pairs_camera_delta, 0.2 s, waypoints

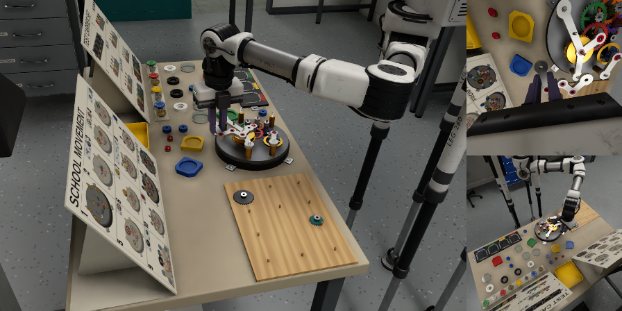R -40 -71 1053, -4 80 60, 93 -18 31, 13. Base. Camera 702, 4 -79 -61

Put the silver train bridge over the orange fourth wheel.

position x=+29 y=-32 z=+41 rotation rx=+0.4 ry=+0.4 rz=+0.0 grip=-13 | base forward=+0 left=+0 turn_left=+0.0
